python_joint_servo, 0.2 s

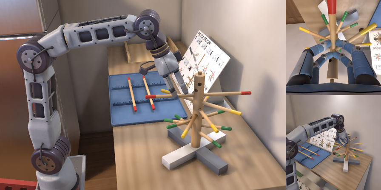R joints 14 0 82 0 75 -101, 786 -121 258, 39 -9 -92, 7 100 -7, 7, tips 19 -11 146, 18 12 146, -18 5 144, -18 -7 144. Torso joints 69. Camera 568 -958 722, 10 87 -48, 99 -13 -4
arm.servo_j([0.246, -0.006, 1.427, 0.008, 1.311, -1.759])
arm.gripper.move(0.007)
arm.move_thumb(0.019, -0.011, 0.146)
arm.move_index(0.018, 0.012, 0.146)
arm.move_middle(-0.018, 0.005, 0.144)
arm.move_ring(-0.018, -0.007, 0.144)
torso.move(0.069)

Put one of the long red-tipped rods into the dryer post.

arm.servo_j([0.247, -0.008, 1.429, 0.009, 1.309, -1.760])
arm.gripper.move(0.000)
arm.move_thumb(0.019, -0.007, 0.145)
arm.move_index(0.018, 0.006, 0.144)
arm.move_middle(-0.018, 0.002, 0.143)
arm.move_ring(-0.018, -0.004, 0.143)
